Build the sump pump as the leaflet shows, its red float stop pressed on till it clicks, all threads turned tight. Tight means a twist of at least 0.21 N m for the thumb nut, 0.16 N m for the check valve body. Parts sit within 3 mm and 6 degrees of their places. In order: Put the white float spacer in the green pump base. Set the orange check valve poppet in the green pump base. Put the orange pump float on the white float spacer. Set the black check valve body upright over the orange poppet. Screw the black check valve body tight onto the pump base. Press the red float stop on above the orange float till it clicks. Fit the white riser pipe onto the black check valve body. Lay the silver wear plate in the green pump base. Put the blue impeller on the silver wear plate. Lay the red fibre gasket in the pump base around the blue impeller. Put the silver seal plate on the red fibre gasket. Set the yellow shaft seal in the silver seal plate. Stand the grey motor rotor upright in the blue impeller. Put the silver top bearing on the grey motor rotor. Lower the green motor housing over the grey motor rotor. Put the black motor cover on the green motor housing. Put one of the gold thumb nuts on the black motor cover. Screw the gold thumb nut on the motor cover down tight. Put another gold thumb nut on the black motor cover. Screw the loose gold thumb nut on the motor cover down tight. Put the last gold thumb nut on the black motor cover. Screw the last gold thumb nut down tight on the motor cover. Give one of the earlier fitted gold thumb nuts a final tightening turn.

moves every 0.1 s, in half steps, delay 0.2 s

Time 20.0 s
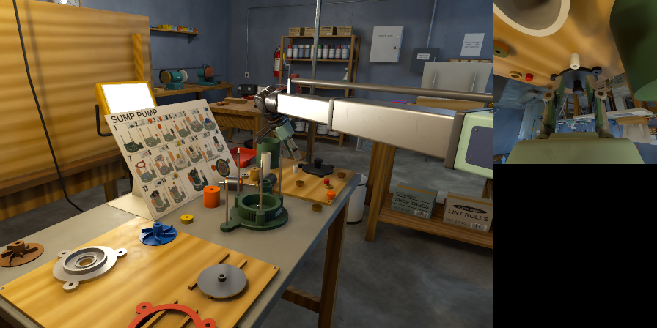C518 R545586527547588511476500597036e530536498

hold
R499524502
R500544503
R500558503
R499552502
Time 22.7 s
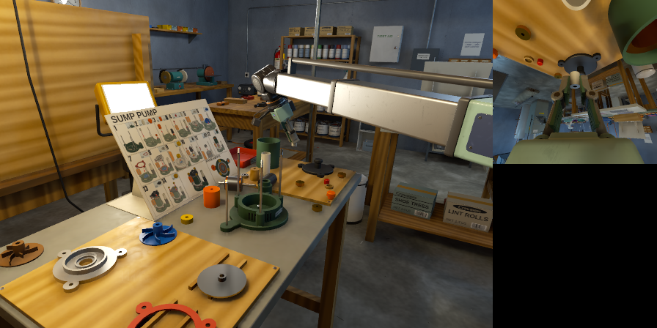C518 R541567520546588513472500596016e528521493

R435462384498482499500
R431478379498482499500
R430484378500482500500
R431486376500482500500
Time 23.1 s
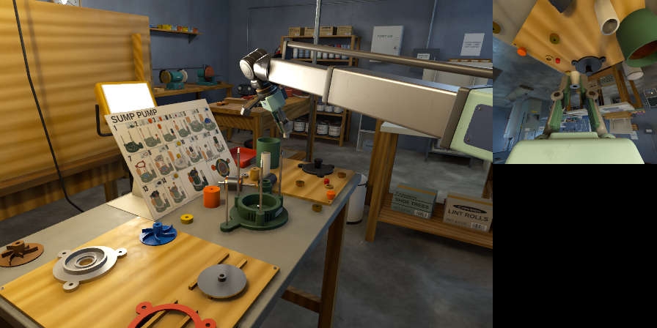C518 R531557502544588518463500593016e521510474

R431486376499482502500
R431486376499482502500
R431486376499482502500
R431486376500480500500
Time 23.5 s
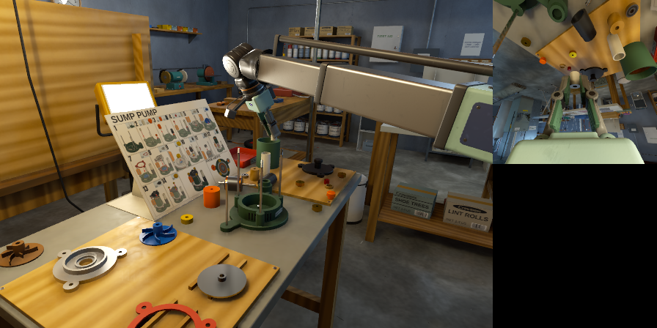C518 R519555481542588523453500588016e512508452

R433486378498480499500
R433486378498482499500
R430486378498482499500
R430490378500482500500
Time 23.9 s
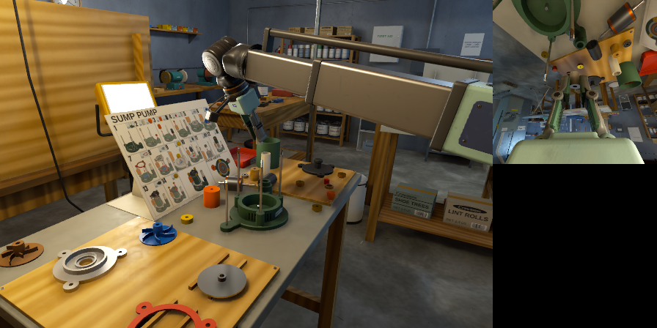C518 R507552460539588527443500582016e504506430

R430500378500482500500
R435522384499482502500
R442546395499484502500
R459564426499488502500
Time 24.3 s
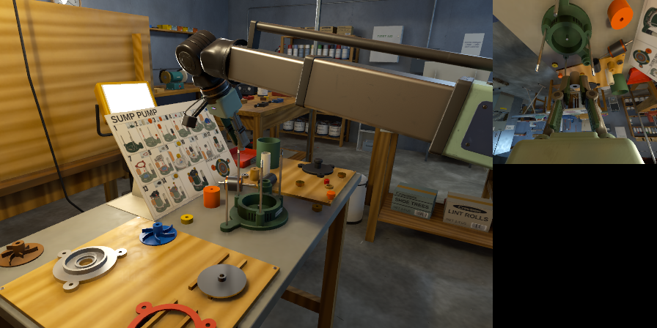C518 R493551436536588532434500575016e493506404

R476570456
R490550480
hold
R500508497
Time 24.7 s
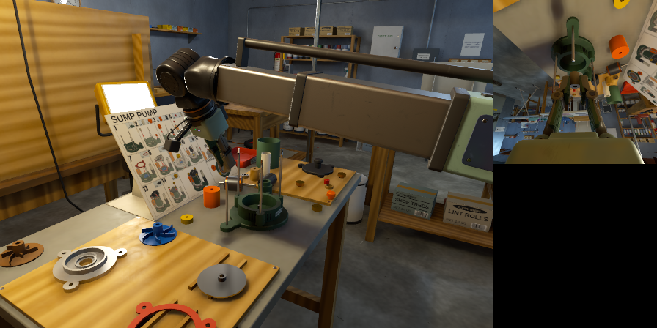C518 R488561427534588534430500571016e490513395

R500502500
hold
hold
hold
R500502500
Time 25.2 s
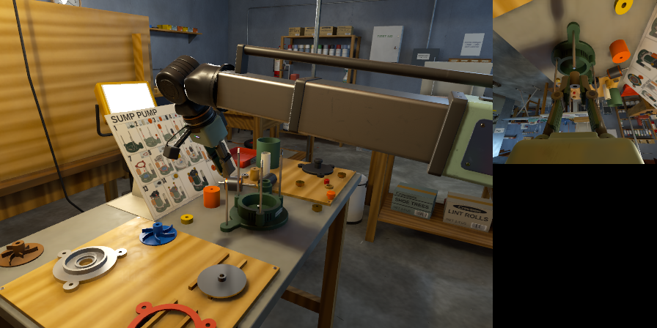C518 R488563426534588533430500571016e490516394

R500506500
R500512500
R500514500
R500514500
R500514500
R500514500
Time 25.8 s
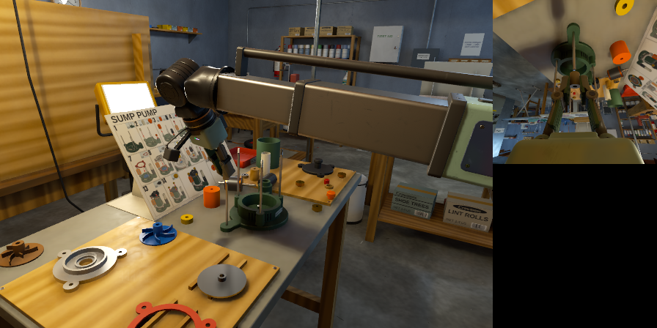C518 R488565426534588533430500571016e490517394

R500514500
hold
hold
hold
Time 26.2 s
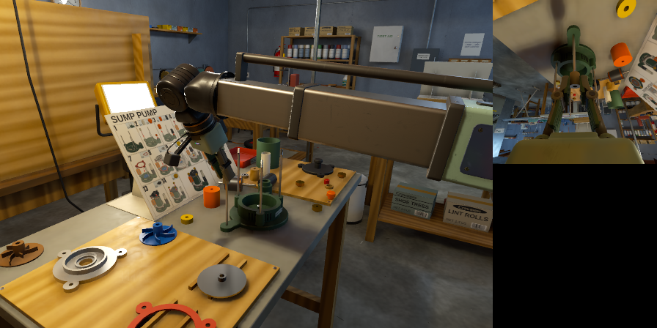C518 R488567426534588533430500571016e490519394

R500524500
R500550500
R500570500
R500576500
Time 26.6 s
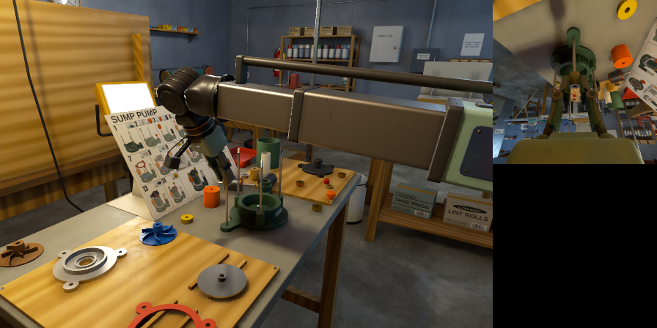C518 R488570426534588533430500571016e490520394

R500574500
R500576500
R500574500
R501570498
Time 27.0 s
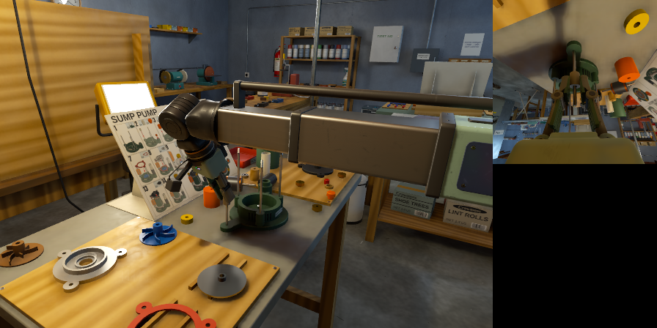C518 R488584426534588534430500571016e490534394

R501556498
R500538500
R500520500
hold
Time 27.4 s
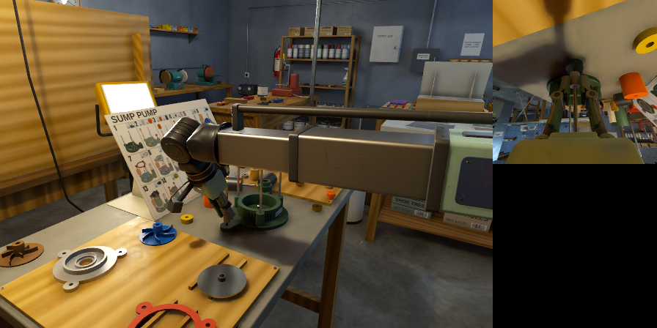C518 R488594426534588534430500571016e490541394

hold
hold
R500500500500500500511
hold
hold
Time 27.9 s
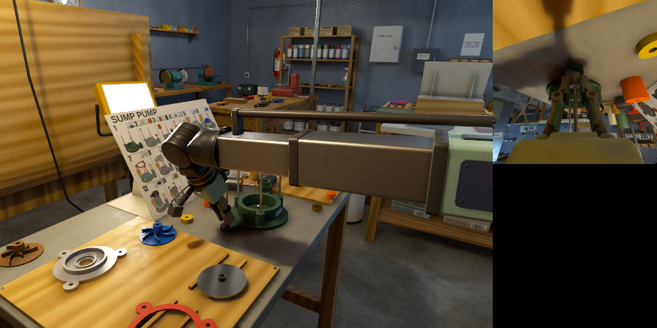C518 R488595426534588533430500571016e490543394

hold
hold
hold
R500464500
R500426500
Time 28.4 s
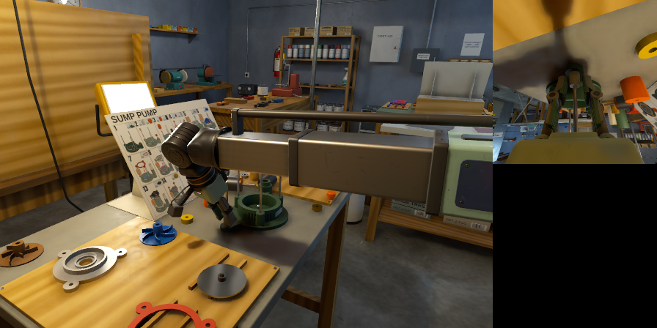C518 R488595426534588533430500571027e490543394

R500390500
R500372500
R502366501
R506364505500502500500
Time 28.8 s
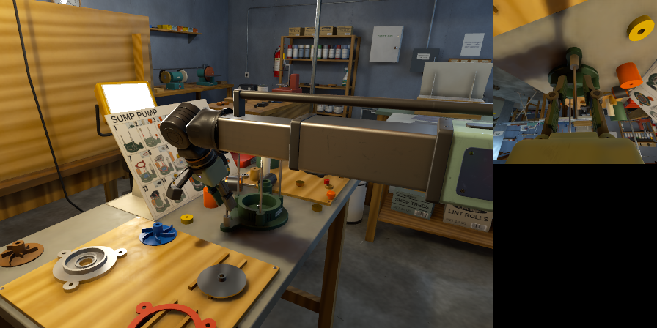C518 R488580426534588533430500571027e490530394

R525370514498510503500
R545382527498518506515
R572406540496528512500
R591434552495534516500
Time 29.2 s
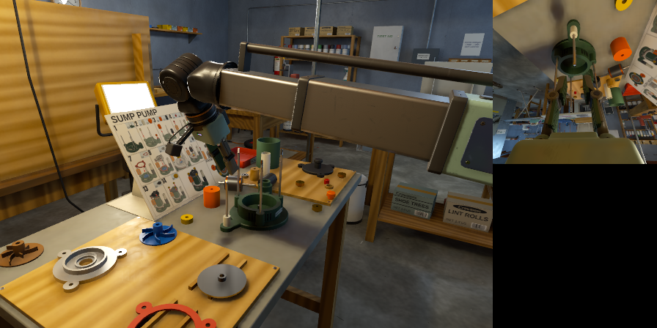C518 R491557428533589531433499574027e493510397

R603464559495540519500
R609486561495542519500
R609502561495542519500
R609508561495542519500
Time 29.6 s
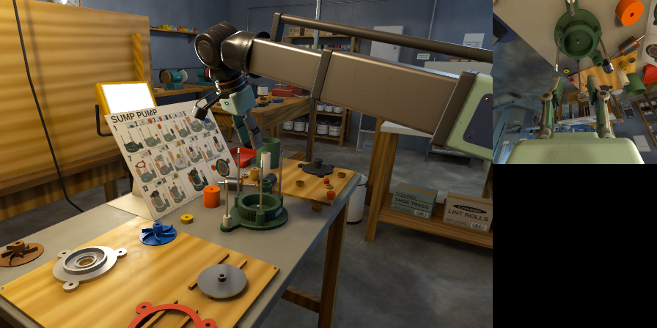C518 R505549436530593523448496585042e505502406

R608510563495542519500
R608510563495542519500
R608510563495542519500
R608510563495542519500
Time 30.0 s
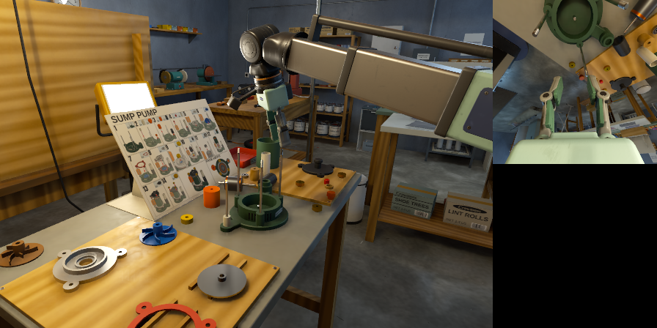C518 R524550447524596513472494596042e525501419

R608512563497542520500
R608518563497542520500
R607534562495542519500
R602554558495540519500
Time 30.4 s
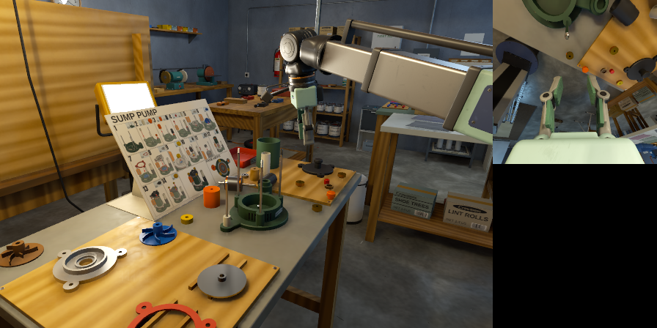C518 R542552457514599506497494600042e545501432

R588580550495534516500
R571602539497528513500
R551616529498520509500
R533622520498512506500
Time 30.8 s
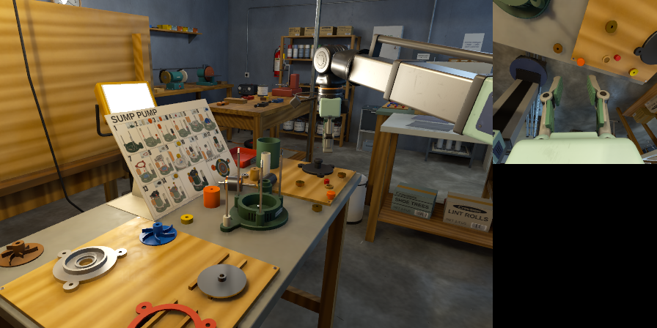C518 R559562467504600501520499598042e566507443

R520608510500506503500
R509584505
R504550501
hold
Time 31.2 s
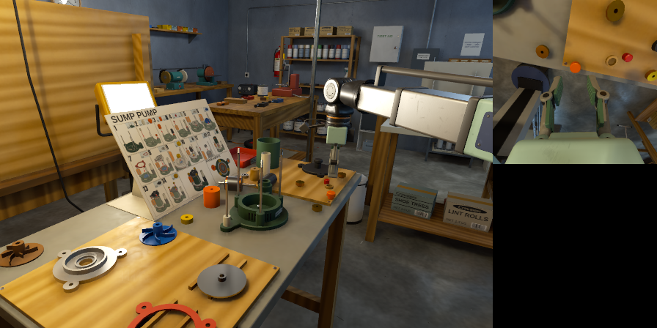C518 R565583470500600500527500596042e574527447

R500508500
hold
hold
hold
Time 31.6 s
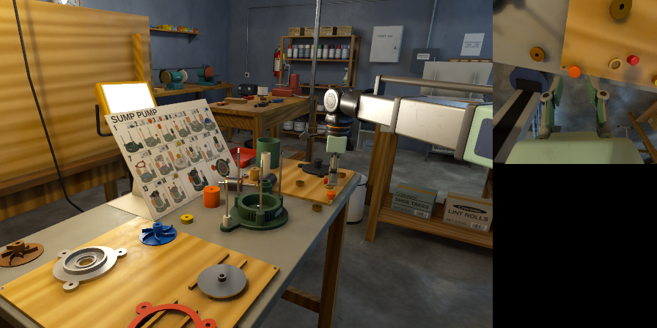C518 R565587470501600500527500596042e574530447

R500522500499502502500
R500544500
R502556501
R500552500
R500534500
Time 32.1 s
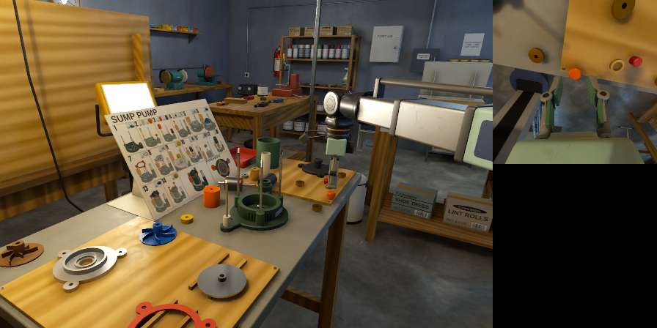C518 R565591470500600500528500596042e575535447

hold
hold
hold
R500500500500500500460
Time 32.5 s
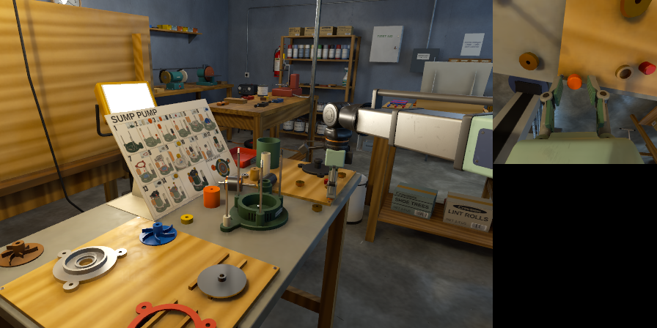C518 R565597470500600500528500596042e575539447

R500500500500500500460
R500500500500500500460
R500500500500500500469
hold
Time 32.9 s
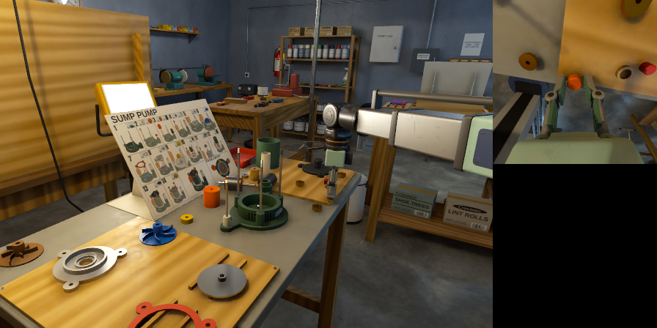C518 R565597470500600500528500596025e575539447

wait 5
R490466500
R477436500500502500500
R446422501500508500500
R416432504500512500500
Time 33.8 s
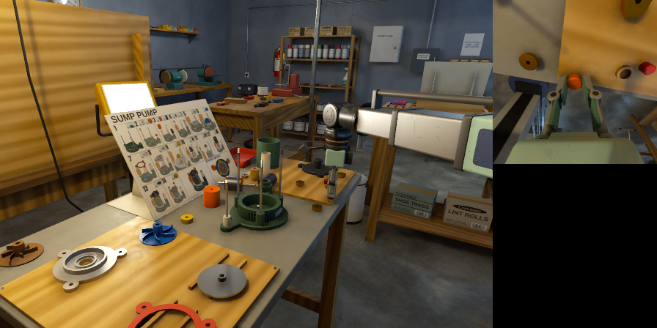C518 R565595470500600500528500596024e574538447

R391452504500516500500
R380464506500516500500
R375474505500518500500
R374476507500518500500
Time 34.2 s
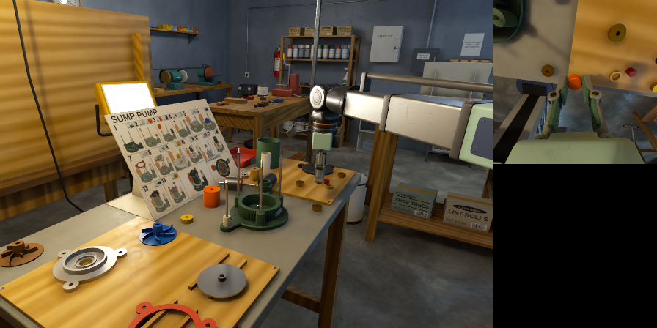C518 R550583471500600500535500594024e559526449

R372478505500518500500
R378482505500516500500
R396498504499514502500
R420512502499512502500
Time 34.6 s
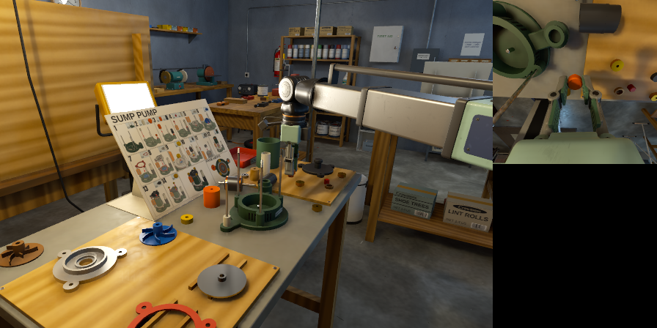C518 R528579472501600500545500589024e539523451

R453514502
R477508500
hold
hold
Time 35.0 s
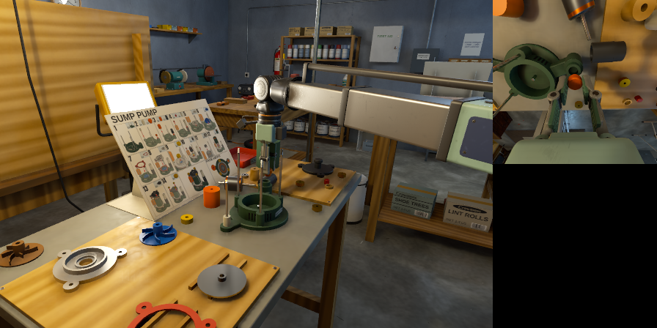C518 R516580472500600499550500587024e530524452

hold
R500502500
R500508500
R500512500
R502514501
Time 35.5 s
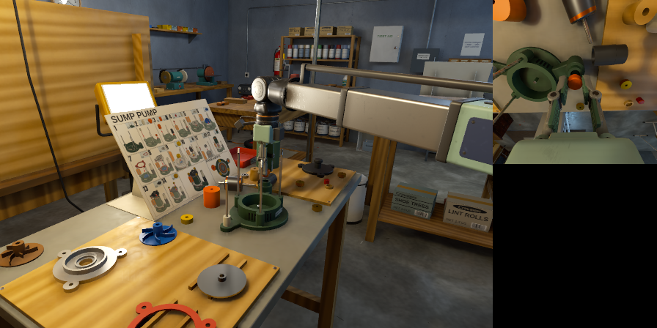C518 R515580472500600499550500586024e530524452

R502514501502500501500
R502514501
R500516500
R500516500
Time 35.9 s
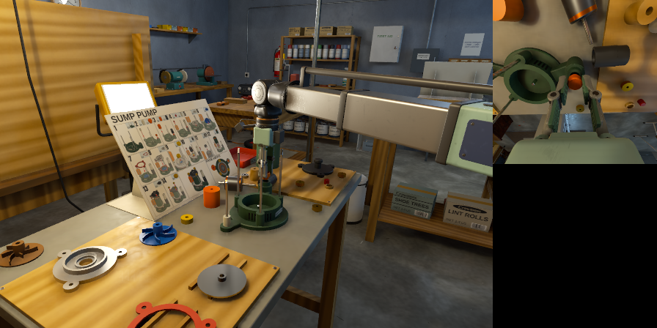C518 R515582472500600500550500586024e530526452

R500514500
R500514500
R500512500
hold
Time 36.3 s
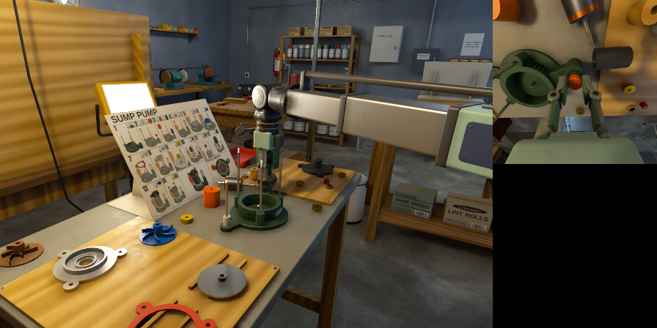C518 R515585472500600500550500586024e530528452

hold
R500502500500500500510
hold
hold
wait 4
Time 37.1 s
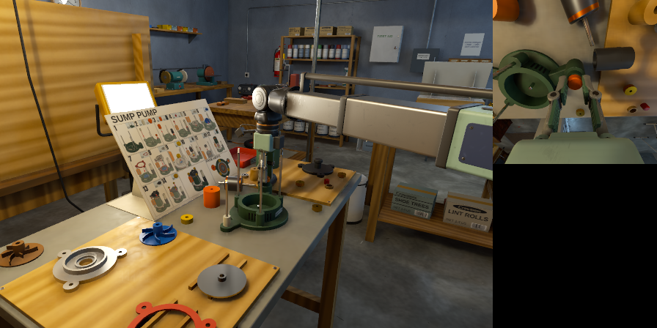C518 R515586472500600500550500586026e530530452

hold
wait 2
R498464499
R493428500
R471402498502506501500
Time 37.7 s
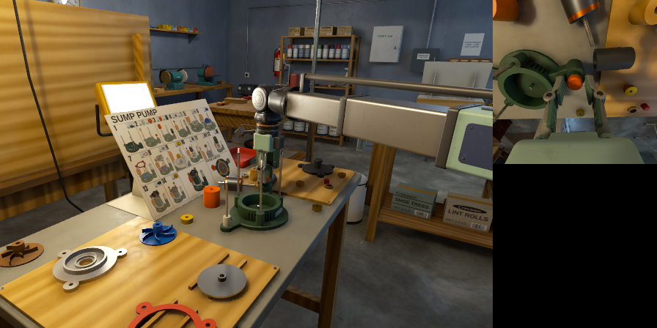C518 R515586472500600500550500586035e530530452

R444408495503510502534
R410444492505516504500
R386484488505520506500
R375516479502524504500
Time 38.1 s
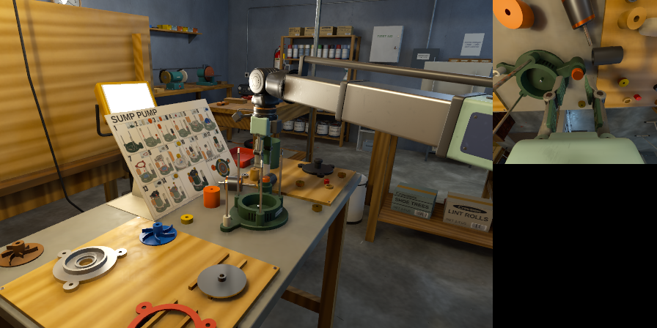C518 R510571472499600501553500585035e524516451

R374534471500524500500
R384546461497524498500
R396556458495524496500
R426566466495518496500
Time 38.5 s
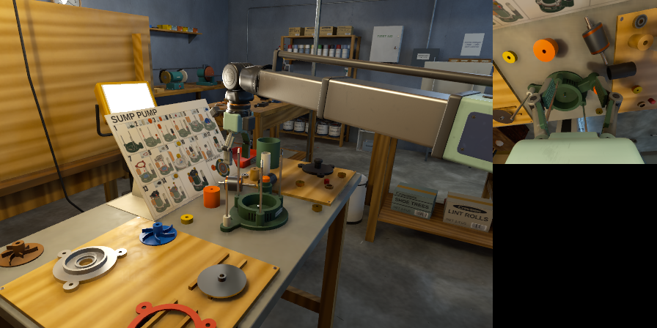C518 R491573469497600503563499578069e510518449

R454566477495512496500
R480548490
hold
hold
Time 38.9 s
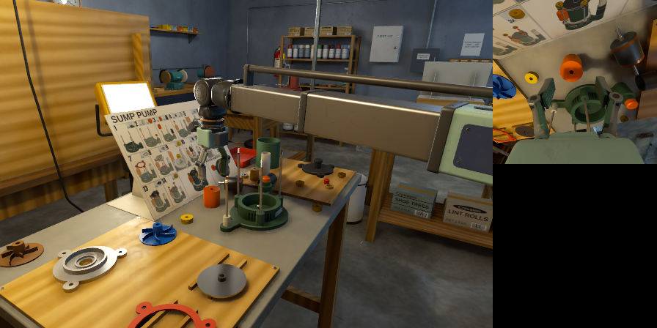C518 R477584463501600500572499569069e494529445

hold
hold
R500522500
R500544500
R500556500
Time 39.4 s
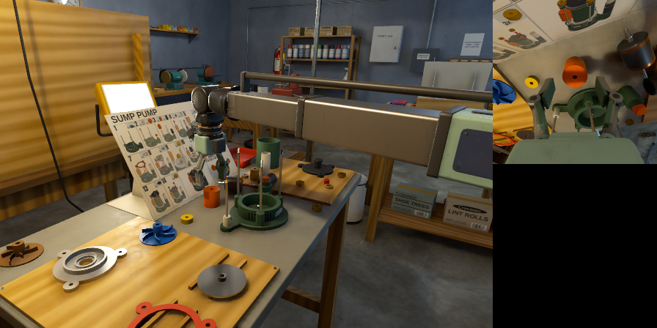C518 R476586463501600500572500569069e494530445

R500552500
R500534500500500503500
hold
hold
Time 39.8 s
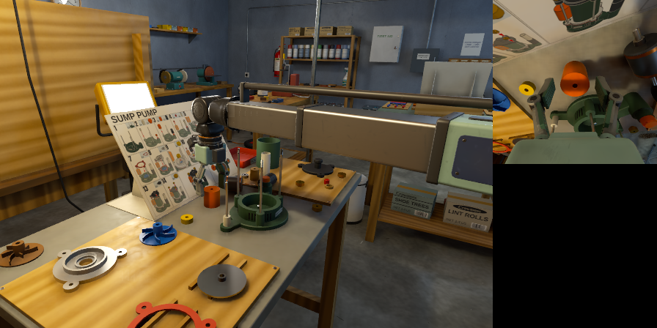C518 R476595463501600500572500569069e494538445

hold
hold
R500500500500500500463
hold
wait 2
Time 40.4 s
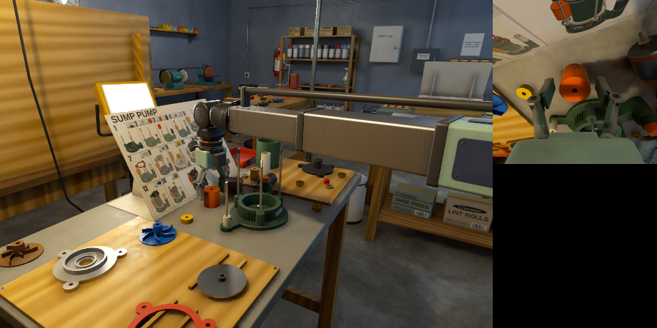C518 R476596463499600500572500569069e494538445

hold
hold
hold
hold
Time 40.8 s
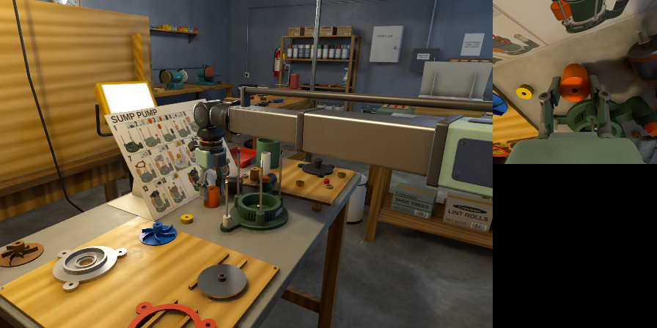C518 R476596463499600500572500569045e494538445

R501464498
R501426496
R505392486
R509380472
R517384452
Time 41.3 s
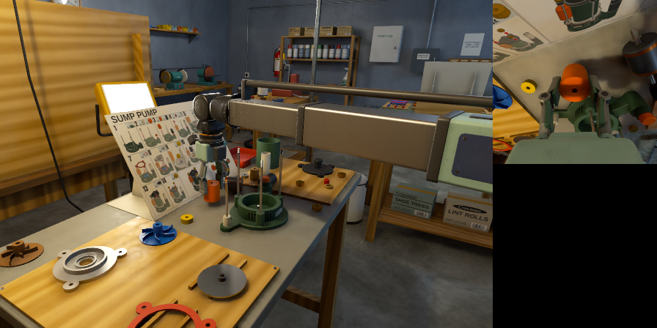C518 R476589462499600500572500569045e495534445

R524392433498498499500
R531410413
R537426400500498500500
R541442388
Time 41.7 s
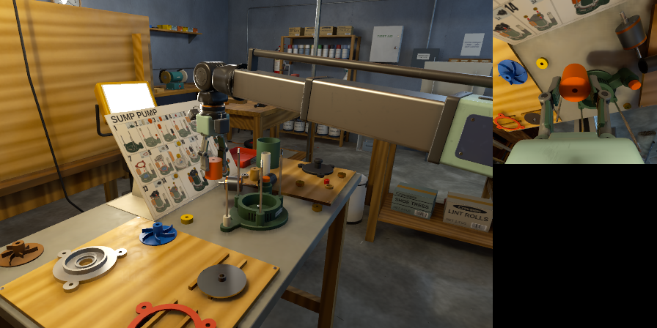C518 R480567452499600500572500570045e498513435

R542454386500498500500
R538476401
R530494422
R517504452
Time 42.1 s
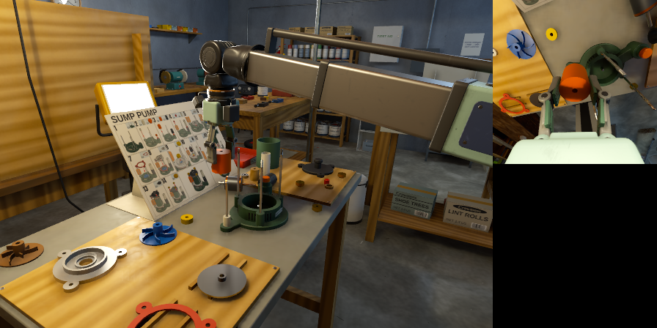C518 R487559433499600501571500570045e506506417

hold
hold
hold
hold
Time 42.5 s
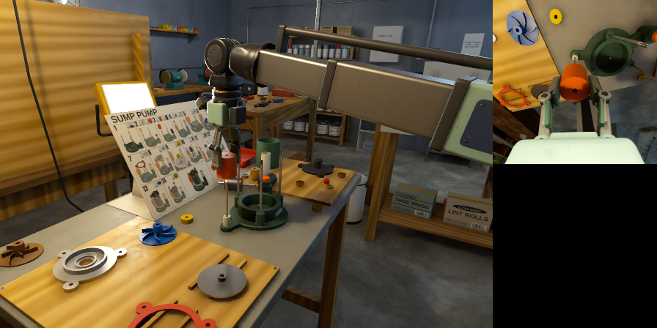C518 R489559427499600500571500570045e509506411

R500504500
R500508500
R500512500
R500514500
R501514498
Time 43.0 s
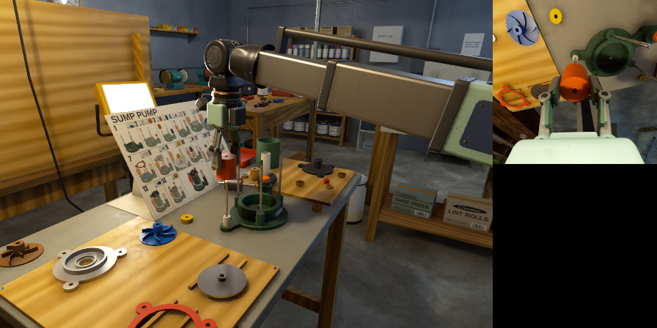C518 R489560427499600500571500570045e508507411

R501514498
R500514500
R500514500
R500514500
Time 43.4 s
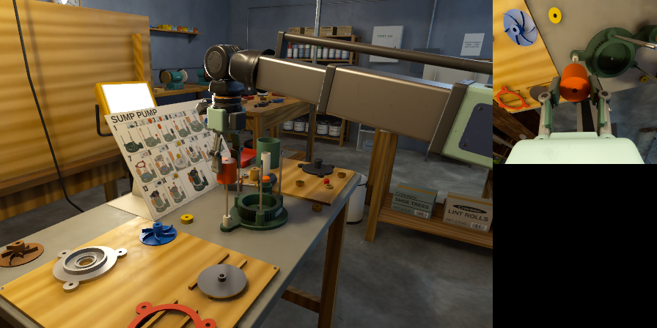C518 R489562427499600500571500570045e509509411

hold
hold
hold
hold
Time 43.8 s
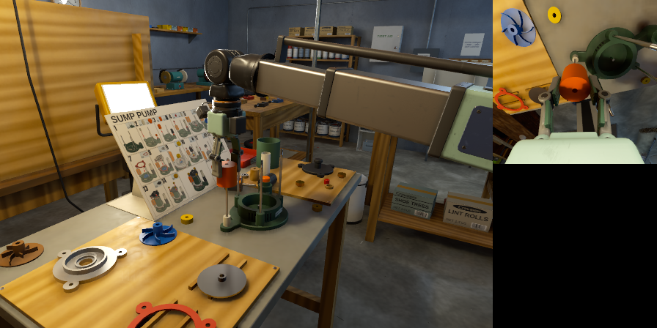C518 R489565427499600500571500570045e509511411

R500526500
R500550500
R500568500
R500572500
R500572500
